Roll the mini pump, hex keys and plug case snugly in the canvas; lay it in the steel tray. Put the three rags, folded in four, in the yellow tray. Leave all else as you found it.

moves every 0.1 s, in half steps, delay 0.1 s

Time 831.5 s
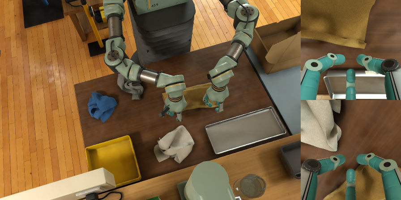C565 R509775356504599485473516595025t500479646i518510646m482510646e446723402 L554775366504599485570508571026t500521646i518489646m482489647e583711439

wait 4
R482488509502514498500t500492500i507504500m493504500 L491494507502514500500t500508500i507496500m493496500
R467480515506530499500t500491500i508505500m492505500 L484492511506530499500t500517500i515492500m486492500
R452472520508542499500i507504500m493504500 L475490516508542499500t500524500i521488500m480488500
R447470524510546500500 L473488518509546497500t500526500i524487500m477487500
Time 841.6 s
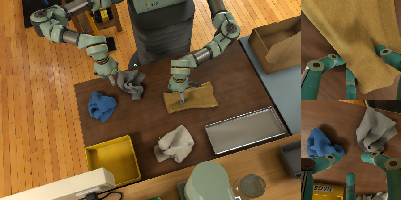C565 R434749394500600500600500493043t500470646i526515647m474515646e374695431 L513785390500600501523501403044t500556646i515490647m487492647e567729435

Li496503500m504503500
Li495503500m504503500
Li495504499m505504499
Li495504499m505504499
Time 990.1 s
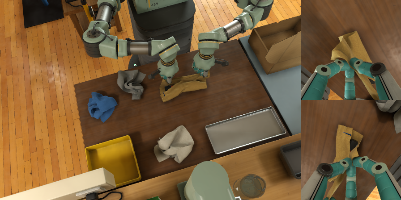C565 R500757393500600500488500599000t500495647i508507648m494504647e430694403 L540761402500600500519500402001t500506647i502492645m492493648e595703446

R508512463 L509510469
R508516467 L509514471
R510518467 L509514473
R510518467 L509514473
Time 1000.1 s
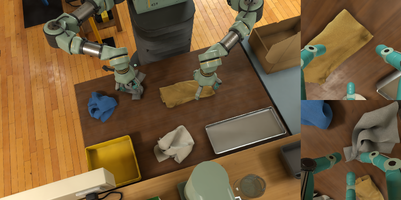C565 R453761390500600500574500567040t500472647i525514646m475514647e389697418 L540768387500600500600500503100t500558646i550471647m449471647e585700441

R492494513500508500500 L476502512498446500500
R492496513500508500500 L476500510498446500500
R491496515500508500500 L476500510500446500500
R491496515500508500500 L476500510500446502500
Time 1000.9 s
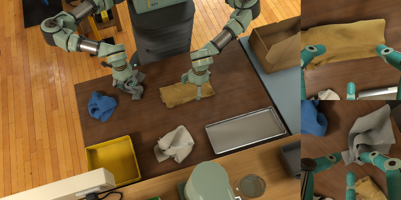C565 R450761393500600500580499560040t500472647i525514646m475514647e386696421 L533769389500600500582500557100t500558646i550471647m449471647e581694440

R491496515500508500500 L476500510500446500500
R491496515500508500500 L476500510500446500500
R493494515500508500500 L476500512500446500500
R494494513500508502500 L476502512500446502500
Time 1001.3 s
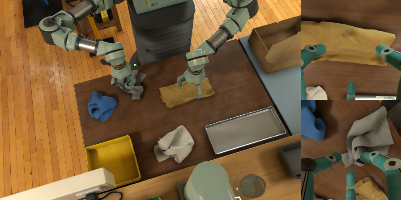C565 R449760395501600500582499557040t500472647i525514646m475514647e384696422 L529770391501600500562499579100t500558646i550471647m449471647e577692439

R494494513500508502500 L476502512500446502500
R492496513500508500500 L476502510500446502500
R491496515500508500500 L478502510500446500500
R492496513500508500500 L480506509500448500500
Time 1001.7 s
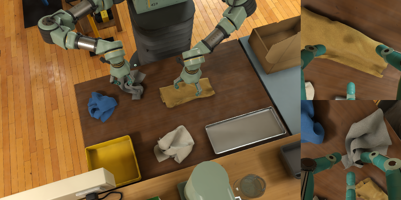C565 R447760396500600500585500553040t500472647i525514646m475514647e383695423 L525771392500600500537500593100t500558646i550471647m449471647e574689439

R494496511500508500500 L480510509500450500500e470486495
R496496510500508500500 L482516509500450500500
R496498510500508500500 L482518509500452500500
R496498510500508500500 L482520509498452500500
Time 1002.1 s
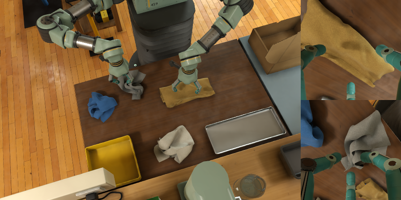C565 R446760398500600500587500549040t500472647i525514646m475514647e381695424 L522773393500600501510499599100t500558646i550471647m449471647e570686438

R494498509500508500500 L484520510498452500500e481506493
R494496509500508500500 L484520510498452500500e487516492
R494496509500508500500 L484520510500454500500e491520492
L488520508500466502500e489520490
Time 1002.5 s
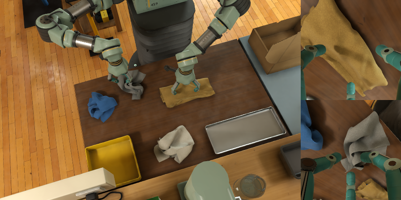C565 R445760399500600500589499545040t500472647i525514646m475514647e380695425 L519776394500600500484500599100t500558646i550471647m449471647e566686437

L493520505
L499520504500490500500
L499520504
L501520504
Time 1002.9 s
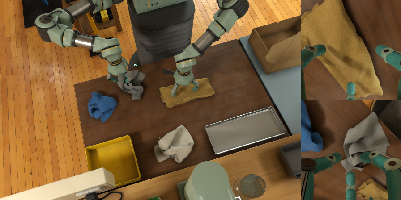C565 R445760399501600500590499544040t500472647i525514646m475514647e380695426 L518780395500600500473500596100t500558646i550471647m449471647e565688436

L501520504
L502518502
L502514502
L502510502
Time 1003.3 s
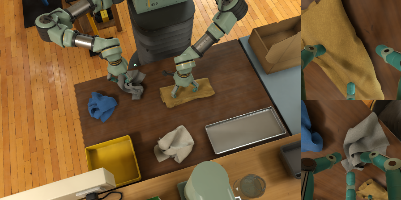C565 R445760399500600500590499544040t500472647i525514646m475514647e380695426 L518783395500600500472500596100t500558646i550471647m449471647e565690435

L501508504
L501508504
L501508504
hold
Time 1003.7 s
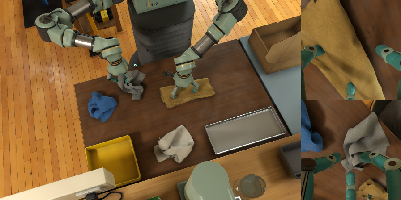C565 R445760399500600500590499544040t500472647i525514646m475514647e380695426 L518785395500600500472500596100t500558646i550471647m449471647e565691435

hold
hold
hold
hold
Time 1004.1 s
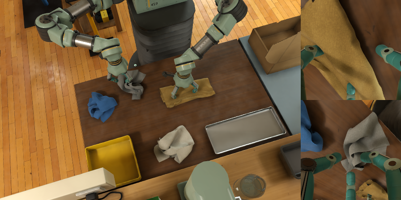C565 R445760399500600500590499544040t500472647i525514646m475514647e380695426 L518785395500600500472500596101t500558646i550471647m449471647e565692435

hold
L502498502i500501500
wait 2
Li499501500
L502498502t500481500
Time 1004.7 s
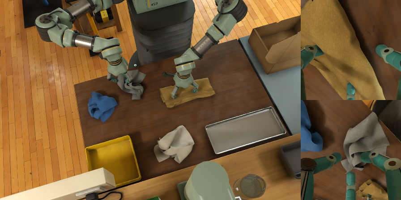C565 R445760399500600500590499544040t500472647i525514646m475514647e380695426 L518785395500600500472500596101t500558646i551471647m449471647e565692435

Lt500487503
Lt500488502
Lt500489502
L502500502t500487501
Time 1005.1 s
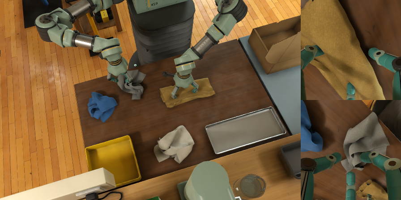C565 R445760399500600500590499544040t500472647i525514646m475514647e380695426 L518785395500600500472500596091t500544649i550471647m449471647e565692435

Lt500486500
Lt500485499
Lt500484498
Lt500483497
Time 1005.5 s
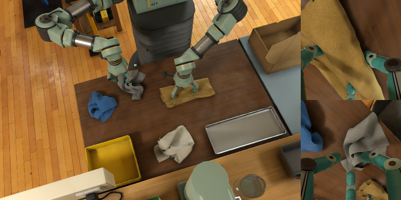C565 R445760399501600500590499544040t500472647i525514646m475514647e380695426 L518785395500600501472499596082t500530649i550470647m449470647e565692435

Lt500482495
Lt500480493
Lt500478491
Lt500477490
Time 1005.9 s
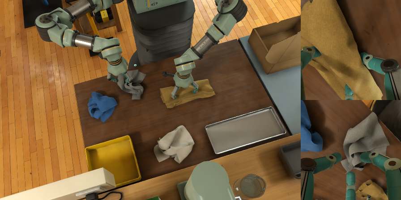C565 R445760399501600500590499544040t500472647i525514646m475514647e380695426 L518785395500600501472499596081t500524649i551466646m450466646e565692435

Lt500478489
Lt500478490
hold
Lt500481492
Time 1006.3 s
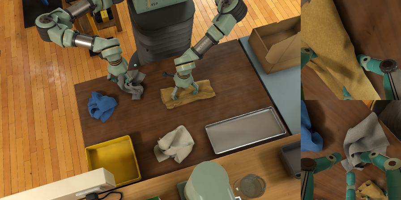C565 R445760399500600500590499544040t500472647i525514646m475514647e380695426 L518786395500600500472500596081t500519647i552462646m450462646e565692435

hold
Lt500483493
Lt500484494
Lt500484495
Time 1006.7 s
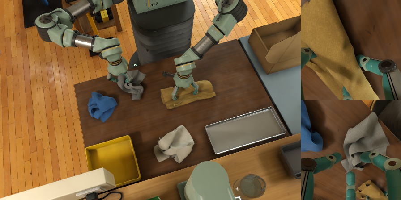C565 R445760399500600500590499544040t500472647i525514646m475514647e380695426 L518786395500600500472500596081t500517647i552461645m450461646e565692435

hold
hold
Lt500483493
Lt500482491
Lt500481490
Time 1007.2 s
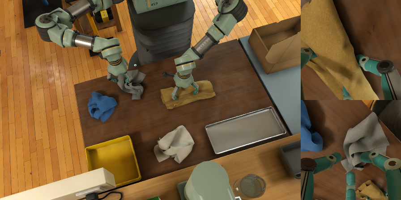C565 R445760399501600500590499544040t500472647i525514646m475514647e380695426 L518785395500600500472500596081t500517648i552461645m450461646e565692435

Lt500480488
Lt500480488
Lt500480488
Lt500490494
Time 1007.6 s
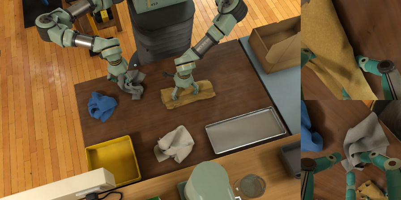C565 R445760399500600500590499544040t500472647i525514646m475514647e380695426 L518786395500600500472500596077t500511644i552462645m449462646e565692435

Lt500506504
Lt500513507
Lt500511506
hold
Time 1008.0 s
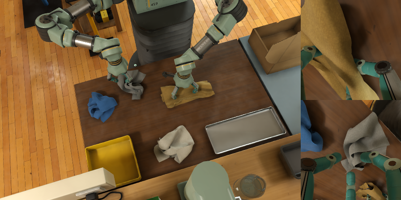C565 R445760399500600500590499544040t500472647i525514646m475514647e380695426 L518786395500600500472500596069t500509644i551469646m449470647e565692435

hold
hold
hold
hold
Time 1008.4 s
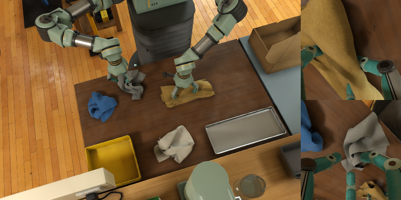C565 R445760399500600500590499544040t500472647i525514646m475514647e380695426 L518786395500600500472500596072t500515646i550470646m449470647e565692435

hold
Lt500510499
Lt500513501
Lt500514502
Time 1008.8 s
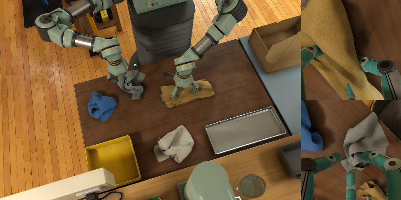C565 R445760399501600500590499544040t500472647i525514646m475514647e380695426 L518786395500600500472500596073t500517646i550470646m449470647e565692435

Lt500517502
Lt500517501
Lt500518501
Lt500518500
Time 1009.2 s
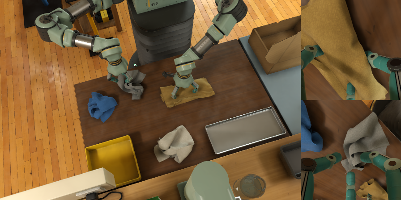C565 R445760399501600500590499544040t500472647i525514646m475514647e380695426 L518785395500600500472500596086t500536648i550471647m449470647e565692435

Lt500519499i500501500
Lt500517498
Lt500513497
Lt500501499
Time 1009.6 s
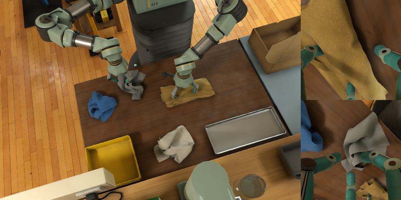C565 R445760399500600500590499544040t500472647i525514646m475514647e380695426 L518786395500600500472500596101t500558647i550471646m449470647e565692435

Lt500495500
Lt500493501
hold
L502496502
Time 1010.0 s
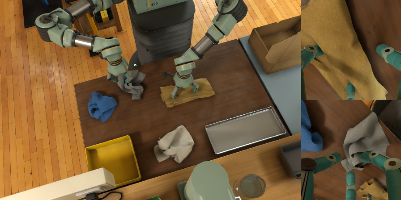C565 R445760399500600500590499544040t500472647i525514646m475514647e380695426 L518786395500600500472500596100t500558646i550471646m449470647e565692435

L502490500
L502480500
L502472498
L504468499
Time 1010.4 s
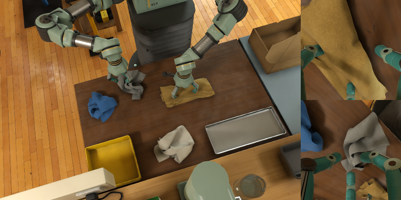C565 R445760399500600500590499544040t500472647i525514646m475514647e380695426 L518784394500600500472500596099t500556647i550472646m449470647e565691435

L512466504
L519464509
L526460514
L528460515
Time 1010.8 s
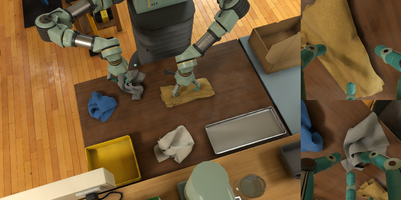C565 R445760399501600500590499544040t500472647i525514646m475514647e380695426 L519779395500600500472500596099t500556647i550472647m449470647e566688436

L522470512
hold
hold
hold
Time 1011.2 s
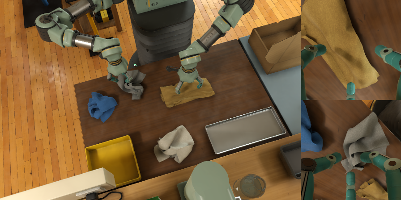C565 R445760399500600500590499544040t500472647i525514646m475514647e380695426 L523775396500600500472500596099t500556647i550472647m449470647e570685438

hold
B503501500
B512503500
B522506500
B525507500
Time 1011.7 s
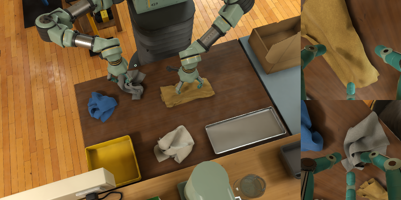C565 R445760399501600500590499544040t500472647i525514646m475514647e381695424 L523775395501600500472500596099t500556647i550472647m449471647e571685437

B520505500
L501496504
R493492515498502500500
hold
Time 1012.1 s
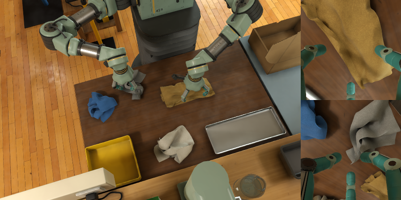C565 R451761389500600501590500544040t500472647i525514646m475514647e385695417 L529776386500600501472499596099t500556647i550472647m449470647e575684430

hold
hold
hold
R505500497
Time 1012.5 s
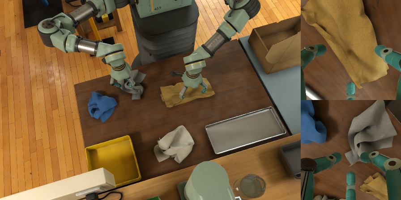C565 R449760392500600500590500543040t500472647i525514646m475514647e384695417 L527775388501600500472500596099t500556647i550472647m449471647e575684430

hold
hold
hold
hold
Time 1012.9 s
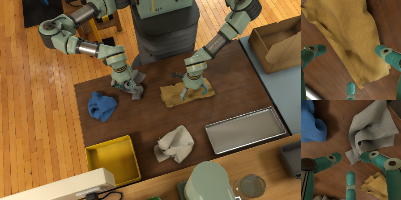C565 R450760391500600500590500543040t500472647i525514646m475514647e385695417 L528775388500600500472500596099t500556647i550472647m449471647e575684430

hold
Lt500507500i495502500m505503500
Lt500509500i487507500m513508500
Lt500509500i494503503m507504503
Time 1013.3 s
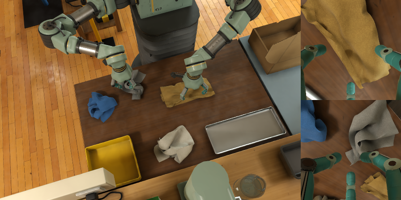C565 R450760391500600500590500543040t500472647i525514646m475514647e385695417 L528775388500600500472500596099t500558647i550472647m450471647e575684430

Lt500507500i494503503m505503503
Lt500506500i494503503m506503503
Lt500506500i492504501m508505501
Lt500506500i491505501m510506501
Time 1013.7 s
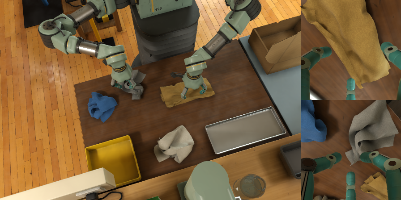C565 R450760391500600500590500543040t500472647i525514646m475514647e385695417 L528775388500600500472500596093t500568647i541477649m459476650e575684430

Lt500506499i491505500m510506500
Lt500504500i491506500m510506500
Li490506499m510506499
Li490506499m510506499
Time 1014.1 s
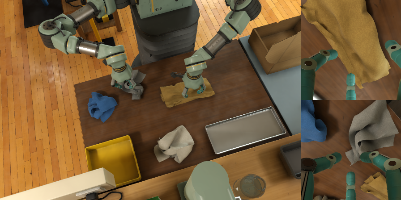C565 R450760391500600500590500543040t500472647i525514646m475514647e385695417 L528775388500600500472500596080t500575646i530483650m470483650e575684430

Li490505499m510506499
Li490505498m510506498
Li490505498m510506498
Rt500487500i493496501m508495500 Li491505498m508504498
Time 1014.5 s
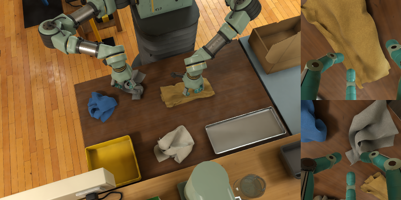C565 R450760391500600500590500543040t500472647i525514646m475514647e385695417 L528775388500600500472500596063t500576647i519489649m482490649e575684430

Rt500480502i494497501m506497501
Rt500480502i494497501m506496501
Rt500479500i492496499m508496499
Rt500483499i492496499m507496499
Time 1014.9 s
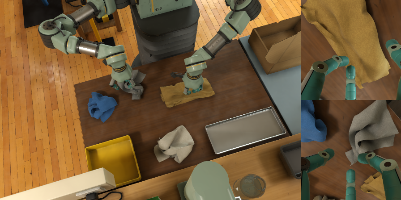C565 R450760391500600500590500543044t500454648i519511648m481511648e385695417 L528775388500600500472500596051t500576647i510494647m489494647e575684430

Rt500486499
Rt500491500
Rt500494501i499499500
Rt500494500
